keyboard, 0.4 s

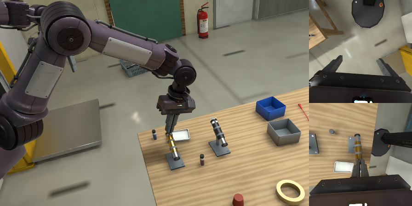R -29 555 636, -31 95 -9, -87 -32 -37, 3. L -430 389 878, 0 100 0, -94 0 34, 110. Camera 677, -8 57 82, 99 15 0

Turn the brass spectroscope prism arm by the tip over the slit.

R> a5 r1 s1 i3 e6 l13 z2
